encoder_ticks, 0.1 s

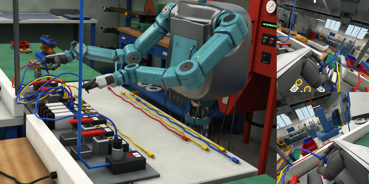R joints 34 22 3 68 50 -36 39, 678 -349 150, 58 67 -46, 76 -65 0, 2, tips 18 34 106, 19 57 107, 7 45 63. L joints 58 17 -83 86 -19 -65 159, 615 5 155, 67 -60 -43, -70 -71 -10, 2, tips 18 -34 106, 19 -57 106, 6 -45 63. Torso joints 385. Base. Camera 1204 1595 633, -45 -85 -28, -89 46 6
2433,2300,2081,2816,2616,1633,2488,2,18,34,106,19,57,107,7,45,63,2704,2241,1105,3029,1829,1307,3854,2,18,-34,106,19,-57,106,6,-45,63,385,0,0,2048

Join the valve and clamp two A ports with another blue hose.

2401,2308,2080,2791,2758,1662,2367,0,19,43,101,21,49,102,7,45,63,2610,2195,1173,2897,1661,1418,3910,0,19,-43,101,20,-50,102,6,-45,63,385,0,0,2048
